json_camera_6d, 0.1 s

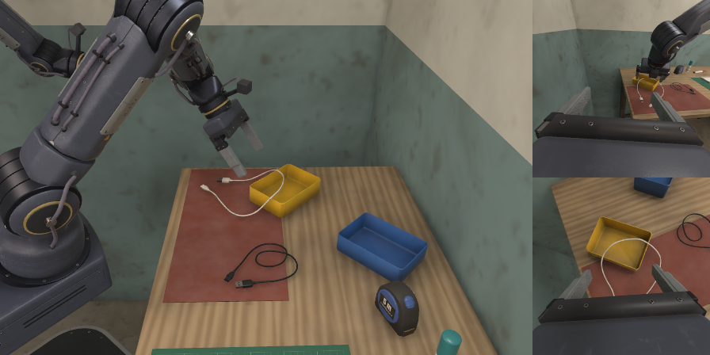R -38 -45 967, 51 79 34, -28 52 -80, 110. L -310 -237 1050, 98 22 2, -11 58 -81, 110. Camera 577, 1 -84 -54
{"right": {"position": [-0.038, -0.045, 0.967], "rotation": [0.814, -0.314, -0.489, -0.282, 0.522, -0.805], "gripper": 0.110}, "left": {"position": [-0.310, -0.237, 1.050], "rotation": [0.191, -0.787, -0.586, -0.111, 0.576, -0.810], "gripper": 0.110}}

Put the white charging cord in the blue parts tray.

{"right": {"position": [-0.045, -0.049, 0.976], "rotation": [0.807, -0.284, -0.518, -0.331, 0.510, -0.794], "gripper": 0.110}, "left": {"position": [-0.310, -0.237, 1.051], "rotation": [0.190, -0.787, -0.587, -0.111, 0.577, -0.809], "gripper": 0.110}}
